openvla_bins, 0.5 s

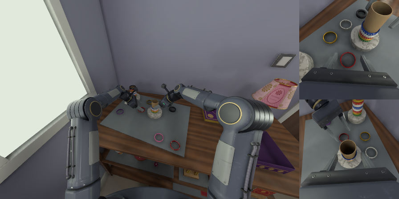R 62 40 733, -54 39 74, 53 -53 66, 72. L -68 58 809, 63 51 59, 23 60 -77, 72. Base. Camera 598, 0 -79 -62

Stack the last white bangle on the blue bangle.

165 125 163 128 123 124 161 128 128 128 128 128 128 168 128 128 128
